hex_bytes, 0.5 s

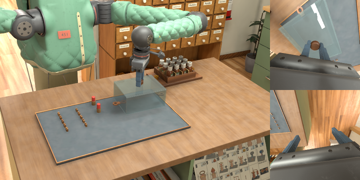R -577 578 1053, 0 100 0, -83 0 -56, 110. L 46 722 1330, 0 100 0, -30 0 -95, 29. Base. Camera 861, 2 50 87, 100 -4 0

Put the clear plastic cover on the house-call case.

8008008008008008000008BF4E45178048017E3D47800800800
